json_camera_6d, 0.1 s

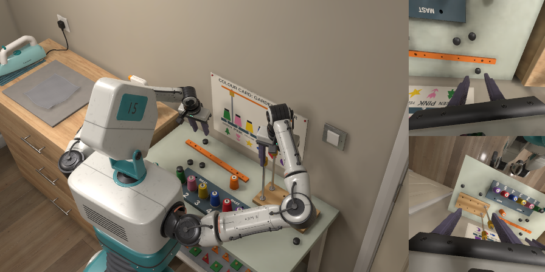R 247 104 1617, 9 65 75, -90 -27 35, 90. L -14 -24 2077, 18 51 84, -88 -30 38, 45. Base. Camera 1554, -6 -71 -70
{"right": {"position": [0.247, 0.104, 1.617], "rotation": [-0.432, 0.709, -0.557, -0.897, -0.274, 0.346], "gripper": 0.090}, "left": {"position": [-0.014, -0.024, 2.077], "rotation": [-0.446, 0.804, -0.394, -0.876, -0.302, 0.376], "gripper": 0.045}, "base": [0.000, 0.000, 0.000]}

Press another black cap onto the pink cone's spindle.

{"right": {"position": [0.247, 0.104, 1.617], "rotation": [-0.432, 0.709, -0.558, -0.897, -0.275, 0.346], "gripper": 0.090}, "left": {"position": [-0.002, -0.034, 2.105], "rotation": [-0.483, 0.790, -0.377, -0.854, -0.330, 0.403], "gripper": 0.045}, "base": [0.000, 0.000, 0.000]}
